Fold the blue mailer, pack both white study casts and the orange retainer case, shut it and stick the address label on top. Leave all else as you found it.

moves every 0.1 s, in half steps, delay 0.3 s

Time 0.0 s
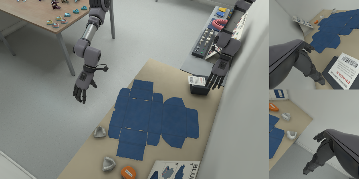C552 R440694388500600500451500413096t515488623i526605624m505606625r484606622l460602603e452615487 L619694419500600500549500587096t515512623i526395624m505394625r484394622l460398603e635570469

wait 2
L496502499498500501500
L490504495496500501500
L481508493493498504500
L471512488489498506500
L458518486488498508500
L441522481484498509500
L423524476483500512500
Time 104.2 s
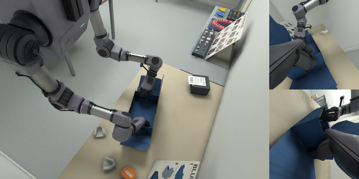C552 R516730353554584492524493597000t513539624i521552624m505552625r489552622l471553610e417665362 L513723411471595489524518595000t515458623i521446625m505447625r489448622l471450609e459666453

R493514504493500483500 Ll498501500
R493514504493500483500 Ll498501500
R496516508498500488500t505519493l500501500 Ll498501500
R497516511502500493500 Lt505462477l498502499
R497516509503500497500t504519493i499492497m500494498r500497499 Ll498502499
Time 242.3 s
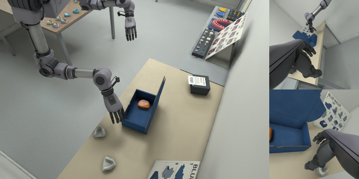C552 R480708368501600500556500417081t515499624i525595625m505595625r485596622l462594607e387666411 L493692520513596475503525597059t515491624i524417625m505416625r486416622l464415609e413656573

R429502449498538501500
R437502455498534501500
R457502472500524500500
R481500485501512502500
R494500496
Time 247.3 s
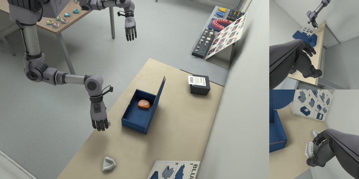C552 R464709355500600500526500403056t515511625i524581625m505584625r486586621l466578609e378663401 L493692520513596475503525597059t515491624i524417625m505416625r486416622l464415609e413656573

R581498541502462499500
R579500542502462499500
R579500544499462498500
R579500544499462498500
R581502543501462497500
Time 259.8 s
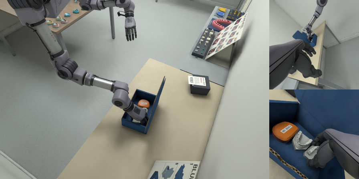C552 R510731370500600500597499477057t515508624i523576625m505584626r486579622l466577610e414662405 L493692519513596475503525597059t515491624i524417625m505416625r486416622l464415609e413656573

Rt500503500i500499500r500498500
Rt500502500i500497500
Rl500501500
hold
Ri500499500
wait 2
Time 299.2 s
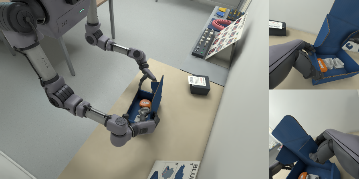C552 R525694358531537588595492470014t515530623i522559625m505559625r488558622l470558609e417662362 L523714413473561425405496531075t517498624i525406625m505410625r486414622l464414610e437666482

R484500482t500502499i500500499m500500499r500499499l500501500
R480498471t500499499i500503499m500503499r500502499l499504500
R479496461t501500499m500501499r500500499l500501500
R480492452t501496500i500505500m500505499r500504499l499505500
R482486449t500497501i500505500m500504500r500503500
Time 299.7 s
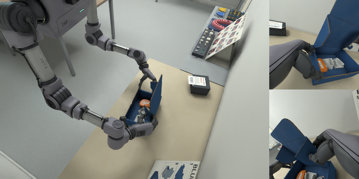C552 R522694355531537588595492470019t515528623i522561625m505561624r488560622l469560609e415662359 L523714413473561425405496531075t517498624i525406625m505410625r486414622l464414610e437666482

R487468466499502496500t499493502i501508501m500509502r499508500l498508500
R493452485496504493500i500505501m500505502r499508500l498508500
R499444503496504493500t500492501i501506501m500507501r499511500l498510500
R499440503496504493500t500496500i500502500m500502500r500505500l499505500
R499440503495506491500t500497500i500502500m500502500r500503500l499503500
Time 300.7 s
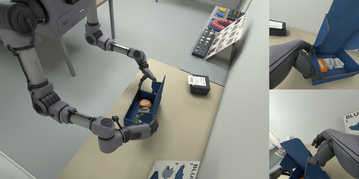C552 R518675344538539584592482466040t515518624i523573625m505573625r487574621l466574609e405660350 L523714413473561425405496531075t517498624i525406625m505410625r486414622l464414610e437666483

R519478538496504495500t500508499i500496500m500498500
R528498554499502496500t500501500i500498500m500498500r500499500l500499500
R530512560t500503500i500496500m500495500r500498500l500498500
R525518551499500498500t500502501i500496500r500496500l501497500
R514516531i500496500m500495500l501495500
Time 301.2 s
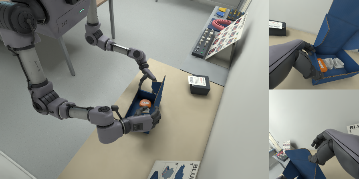C552 R521663348543540581590476464031t515524624i523570625m505570625r487568621l467569609e405661354 L523714413473561425405496531075t517498624i525406625m505410625r486414622l464414610e437666483

Rt500503500i500495500m500495500r500496500l501495500
Rt500504500i500496500m500495500r500496500l501495500
R498500501t500504500i500495500m500495500r500496500l501495500
Rt500504500i500495500m500495500r500496500l501495500
Rt500504500i500495500m500495500r500496500l501495500
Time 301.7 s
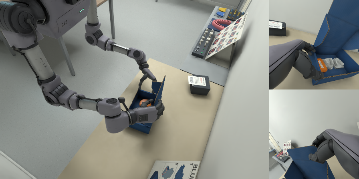C552 R526666358544539581589474464020t515528624i522564625m505564625r488564621l468564609e411664365 L523714413473561425405496531075t517498624i525406625m505410625r486414622l464414610e437666482

Rt500504500i500495500m500495500r500496500l501495500
R498502501t500504500i500495500m500495500r500496500l501495500
Rt500504500i500495500m500495500r500496500l501496500
Rt500505500i500495500m500496500r500496500
Rt500502500i500498500m500499500r500495500
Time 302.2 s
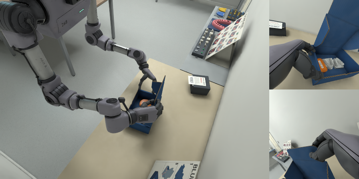C552 R526666358544539581589474464008t515534624i521557625m505557625r488558621l470557609e411664365 L523714413473561425405496531075t517498624i525406625m505410625r486414622l464414610e437666482

Rt500508497i500495498m500499499r501493500l501496500
R496502501499500498500t501515494i499491496m500497498
R492504502494500487500t502520492i499489495m500496498
R487504504490500474500t502518493i499488495m500496498
R481506506487500466500t502518493i499487495m500495498
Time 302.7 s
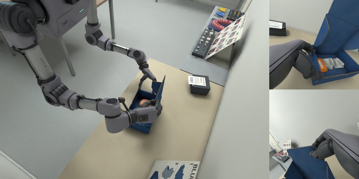C552 R526666358544539581589474464000t515537625i521553626m505552625r489551622l471552610e411664365 L523714413473561425405496531075t517498624i525406625m505410625r486414622l464414610e437666483

R481506506486500463500i499486494
R481508506484500463500
R483512506485500465500i499485494m500496498
R483514506486500464500
R483518506486500464500t499516493i499483493m500497498
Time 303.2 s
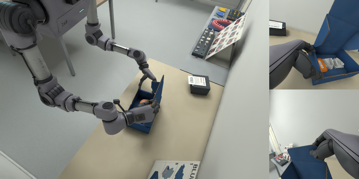C552 R524667359551536578583456466000t516540624i521555626m505550625r489547622l472549609e406664364 L523714413473561425405496531075t517498624i525406625m505410625r486414622l464414610e437666483

R483520506485500465500
R483522506485500465500
R485524505485500465500t497513495i499483493
R485526505485500465500
R487528504485500465500t495511496m500496498
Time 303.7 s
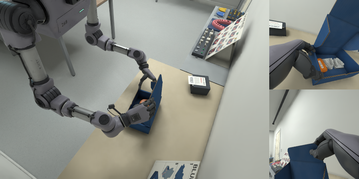C552 R521668360562528574564428473000t518542623i521557627m505550624r489547621l472549609e402663360 L523714413473561425405496531075t517498624i525406625m505410625r486414622l464414610e437666483

R487530504485500465500
R489532504485500465500t495509496i498479492m500494497
R489532504483500466500t495509496i498478491m500492496r500497499
R490532501485500465500
R492534501485498465500i498481492r500494497
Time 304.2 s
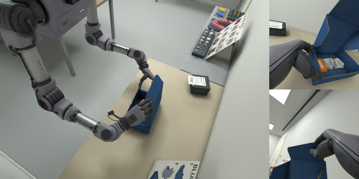C552 R518671361570515570535408485000t518544622i521558627m505553625r489548622l472549609e407662358 L523714413473561425405496531075t517498624i525406625m505410625r486414622l464414610e437666483

R494536500485498467500
R494534500486500471500t497510496i499488495m500494497r501494497l500498499
R494518502495500491500t499504499i500497499m500498499r500497499l500498499
R494502502504498511500t500501500i500501500m500499500r500499500l500499500
R494492502510498524500t500499500i500501500m500500499
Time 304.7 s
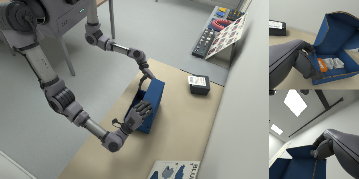C552 R517677362573501569504400498000t516541623i521554626m505553625r489551623l471550610e423658354 L523714413473561425405496531075t517498624i525406625m505410625r486414622l464414610e437666482

R498486501511498528500t500501499i500499499m500498499
R500484500514498531500t500500499m500498499r500498499
R502482499515500533500t500499499i500499499m500500499r500499499l500500499
R503482497515500535500t500495500i500503500m500504499r500504499
R503482495516502537500t500496500r500504499l499505500
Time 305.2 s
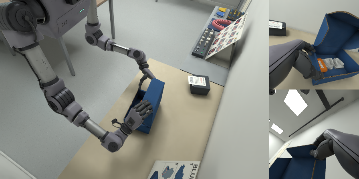C552 R517677362573504569507400497001t517540624i521557627m505555626r489553624l471551610e418660355 L523714413473561425405496531075t517498624i525406625m505410625r486414622l464414610e437666483

R499482490514502537500t499494501i501506499m500506500r499506499l499507500
R491482486510504539500i500503499m500503501l498507500
R486484477506506538500t499493501i500504499m500505500r499509499l498509500
R481484473504508539500t499496501i500501500m500502500r499506500l498508500
R480486471504508539500t499493501i500503500m500505500r499507500l498509500
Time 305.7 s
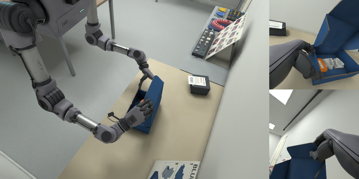C552 R518672361569516570537408485008t517536623i522560626m505558625r489555623l471552609e406663357 L523714413473561425405496531075t517498624i525406625m505410625r486414622l464414610e437666482

R479484469504508539500t500497500i500501500m500502500r500502500l499504500
R480484471503508537500t500494500i500504500m500505500r500505500l499505500
R481486473502508533500t500495500i500504500m500505500r500505500l499505500
R488492483501506523500t500496500
R493496492502502512500t500499500i500502500
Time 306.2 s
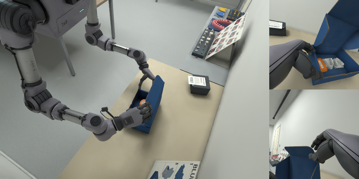C552 R514669353563538568567429478022t515528625i522565625m505565625r488565622l468566609e393662355 L523714413473561425405496531075t517498624i525406625m505410625r486414622l464414610e437666483

hold
hold
R498502501
hold
R500502500t500499500i500502500m500501500r500501500l500501500
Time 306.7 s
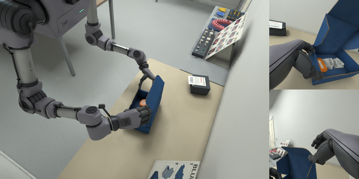C552 R511667349558547566577442474031t515524624i522569625m505570625r487570622l467570609e390661353 L523714413473561425405496531075t517498624i525406625m505410625r486414622l464414610e437666482

R510498497502498508500t500497500i500503500m500503500r500503500l499503500
R520494496506494517500t500499500i500501500m500501500r500501500l500501500
R526492496505492523500t500496500i500504500m500504500r500504500l499504500 Lt498498500i500504500r500496500l499496499
R526492496505492523500t500499500i500501500m500501500r500501500l500501500 Lm500502500r500502500l500502500
R524492496507492523500t500496500i500504500m500504500r500504500l499504500
R525492494507492523500t500499500i500501500m500501500r500501500l500501500
R526492496507492523500t500496500i500504500m500504500r500504500l499504500
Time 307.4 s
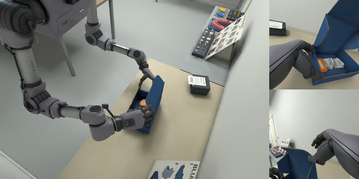C552 R514666349551551570583450476035t515522624i523572625m505572625r487572622l467572609e396661353 L523714413473561425405496531075t517498624i525406625m505410625r486413622l464413610e437666482

R525494494507492521500t500499500i500501500m500501500r500501500l500501500
R526494496507492521500t500496500i500504500m500504500r500504500l499504500
R526492496505494522500t500499500i500501500m500501500r500501500l500501500
R527492500505492523500t500496500i500504500m500504500r500504500l499504500
R528494503505492523500t500499500i500501500m500501500r500501500l500501500
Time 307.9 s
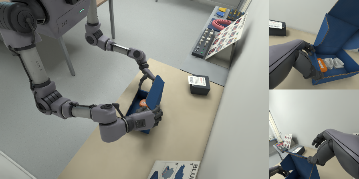C552 R521664347535554576593469479043t515518624i523576625m505576626r487576622l466577609e410660352 L523714413473561425405496531074t517498624i525406625m505412625r486416622l464416610e437666482

R531494511507492521500t500496500i500504500m500504500r500504500l499503500
R533496523507494521500t500499500i500501500m500501500r500501500l500501500
R534500552505494515500t500495500i500504500m500504500r500504500l499503500
R533506578503496510500t500493500i501506500m500506500r499506500l499505500
R517516579t500492500i501508500m500507500r499508500l499506500
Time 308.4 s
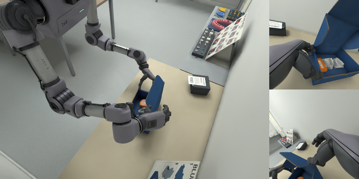C552 R528662348519555581598489485049t515515624i523579625m505579626r486580622l465580609e425656351 L523714413473561425405496531074t517498624i525406625m505412625r486416622l464416610e437666482

R495524563499500503500
R473532540500500506500
R462536527502500514500l500501500
R456538519502500518500t500499500m500501500
R456536519502500518500
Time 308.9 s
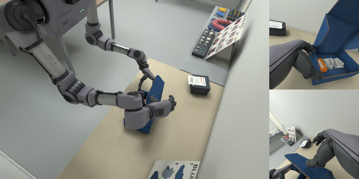C552 R533664363512554583599497487066t515507625i524588625m505587626r486588622l463587609e433657365 L523714413473561425405496531074t518498624i525406625m505412625r486416622l464416610e437666482

R456540519501500516500
R457542518502500512500t499499500
R461546517
R463548516500498500500i500499500r500499500
R463550516497498490500
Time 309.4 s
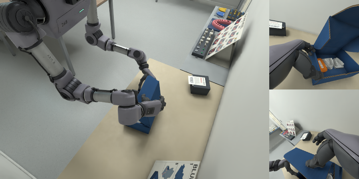C552 R524672369506554584599509487068t516506625i524588625m505588626r485589622l463588609e426661371 L523714413473561425405496531074t518498624i525406625m505412625r486416622l464416610e437666482

R465548515494496481500m500499500
R469544514491494473500t498504500i500498500
R471542514489494466500t499510500i500496500m500498499r500499500l500499500
R475542512488494462500t498517499i499493500m500496499
R478542511488494462500t498518499i499493500m500496499r500499500l500499500
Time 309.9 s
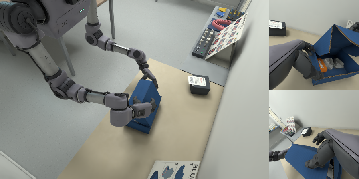C552 R514685373506555583599508488070t517503625i524588625m505588626r486588622l463588609e416665375 L523714413473561425405496531074t518498624i525406625m505412625r486416622l464416610e437666482

R484542509488494462500t497500500i500502500m500500501
R484544509488494464500t497496500m500501501r500499500l500499500
R485546507490494461500t496493500
R487544504490494463500t496498500i500501500r500498500l500499500
R487542504488496470500t495500500
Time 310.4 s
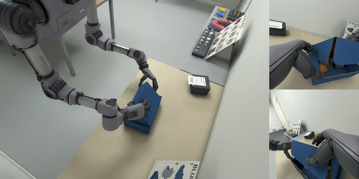C552 R508695376518560578597477495054t518514624i524581625m505584625r486587622l464587609e405666376 L523714413473561425405496531074t518498624i525405624m505412625r486416622l464416610e437666483

R487538506488496481500
R481522512480494492500t497503500i500499500m500499500l500499500
R475504519473494496500t499511500i500495500m500497500
R468494523470492499500t500519499i499492500m500495499
R469494522473492500500t501521499i499491500m500494499
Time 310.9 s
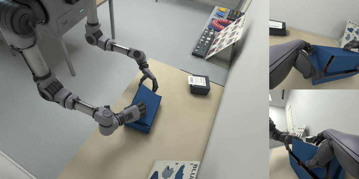C552 R506705377530560574588453502066t516505624i524585625m505586626r486586622l464586609e401666374 L523714413473561425405496531074t518498624i525405624m505412625r486416622l464416610e437666482

R478496516481496500500t501508500i500497500m500496500r500498500
R488500508490498501500t500488501i501506500m500501501r500499500
R492502502i501509500
Ri501508500m500501500
Ri500502500
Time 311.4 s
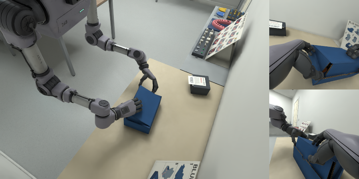C552 R499705381529574560586452518042t516524624i523578626m505583625r486586622l464585609e395667382 L523714413473561425405496531074t518498624i525406624m505412625r486416622l464416610e437666482

Rm500499499 L496502501500500500500
Ri500498500r500499500
Lt497498501
Rm500498500r500498500 L499502498
Rm500498500
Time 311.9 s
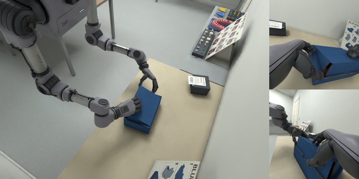C552 R499705381528576559586453519062t515509625i524586626m505586625r486586622l464585609e395667383 L523714413473561425405496531073t518497624i525406625m505412625r486416622l464416610e437666483

hold
Rm500498500r500498499 L496510499503500503500
Rr500497499 L491522497504498507500
Rm500498500 L489526497
R497502499498500501500m500498500r500498500
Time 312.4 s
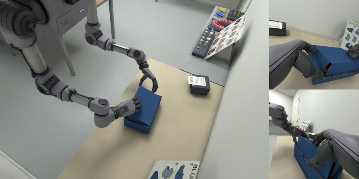C552 R499705381528575559586453519062t515509625i524585626m505586625r486586622l464585609e395667383 L523714413473561425405496531071t517497625i524410625m505412625r486416622l464416610e437666483

hold
R498502501500500500500
Rr500499501
Rr500500501
R496502499 L490506503r500499500l500499500
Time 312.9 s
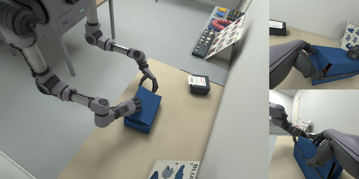C552 R499705381528576559586453519061t515509625i524585626m505585625r486584621l464585609e395666383 L523714413473560425405496530072t517498625i524410625m505412625r486416622l464416610e437666482

L492482509t498500500i500502501r500497500l499496500
L497466516t498495500i499506500m500502500
Rm500498500 L505456523t500489500i499510500m500504500r500500499l500499500
R494518502502498493500 L507462527t500484500i499510500m500505500r500501500l501502500
R487538504504498486500 L504466526t500502499i500501500m500501500r500502500
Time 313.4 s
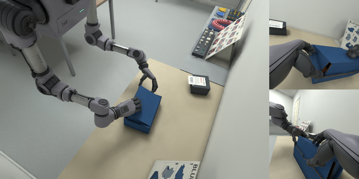C552 R499705381528576559586453519061t515509625i524585626m505585625r486585622l464585609e395667383 L522713414472561426405493530070t516496625i524410625m505412625r486415622l464414610e436666482

R486552502504500486500 L503472522501500502500t499504499i500499500m500502500r500503500l501504500
R494556500 L503472522t500500499i500501500m500501500r500504500l501504500
R502542499m500501500 L505472523t500489499i500506500m500502500r500504500l501504500
R502520499r500498499 L505470522t500498500i500502500r500501500l500500499
L503474522t500499500i500502500m500505500r500504500l500502500
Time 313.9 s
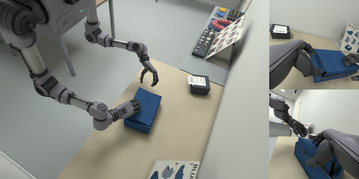C552 R497711382533572561582446519061t515509625i524585626m505584625r486586622l464585609e394666380 L523704420472562427405492530058t515490624i524418625m505415625r486415621l464415610e436666488

L502474520t500499500i500501500m500501500l501503500
Rr500498500 L502482514t500491500i500505500m500501500
L502490508t500500501i500501500m500501500
Li500499500m500503500
hold
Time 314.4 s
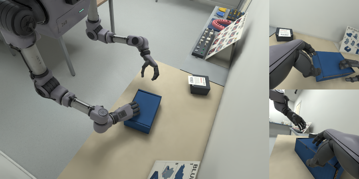C552 R497716381534572561582446519061t515509625i524585626m505584625r486585621l464585609e395666379 L524696426472562427405492530049t515485624i523422625m505420625r486421621l465420609e437665496

Lt500502500
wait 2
Rr500499501
hold
R501502497 L501500497
hold
R504502499r500499500 L501500497
hold
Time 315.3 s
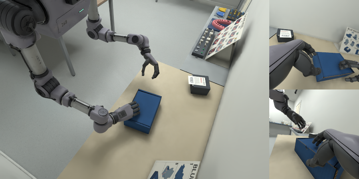C552 R497716381534572561582446519061t515509625i524585626m505585625r486585622l464585609e395666379 L524695426471562427405492530047t515484625i523422625m505422625r486422621l465422609e437665497

hold
R500468494
R498436482
R494432456r500501500
R491450432500500500500
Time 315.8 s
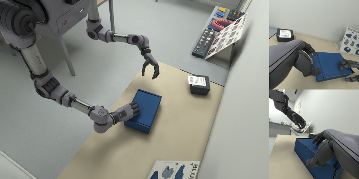C552 R497716381534572561582445519061t515509625i524585626m505585625r486585622l464585609e395666379 L524695426471562427405492530047t515484625i523422625m505422625r486422621l465422609e438665496

R491462415
R491470413
R490474417
R491478425
R494486447
